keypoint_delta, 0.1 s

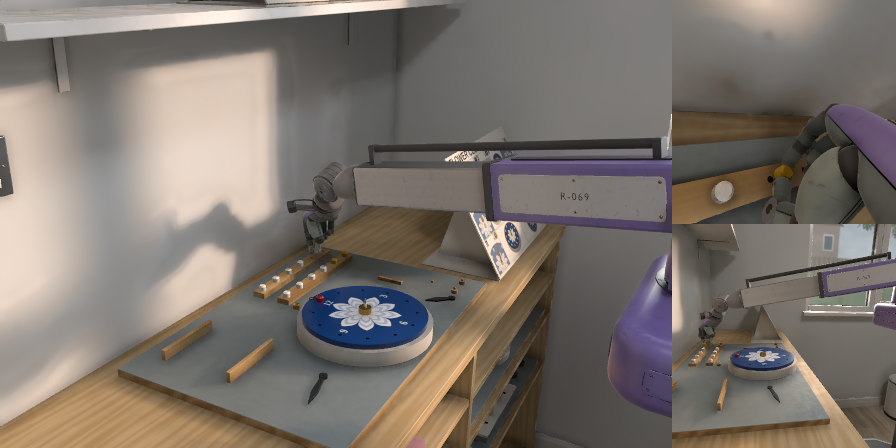R -47 607 1478, 0 100 0, -27 0 96, 0, tips 18 34 104, 18 61 105, 7 34 82, -9 30 73, -18 32 66. Base. Camera 650, 0 34 94, 100 -1 0

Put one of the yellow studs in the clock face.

R508475486501500500502500501t500501499i500499500m500500500r500500499l501500500 B500500500
